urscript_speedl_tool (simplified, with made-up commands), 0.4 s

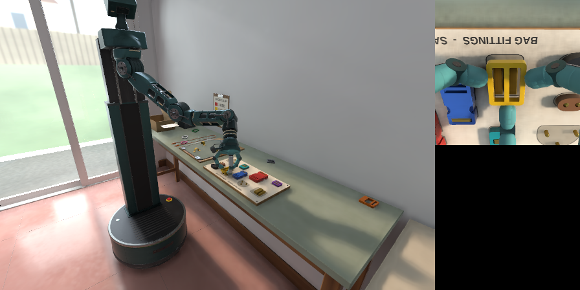R 48 439 805, -6 100 -3, -11 3 99, 41, tips 0 -31 137, 24 14 137, -24 14 136. Base. Camera 463, 0 36 93, 100 0 0

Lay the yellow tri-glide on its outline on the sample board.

speedl(in_tool([-0.003, 0.000, 0.021, 0.00, 0.00, 0.00]), a=5)
rq_move(211)
set_thumb([0.000, 0.000, 0.000])
set_index([0.000, 0.000, 0.000])
set_middle([0.000, 0.000, 0.000])
set_base([0.000, 0.000, 0.000])
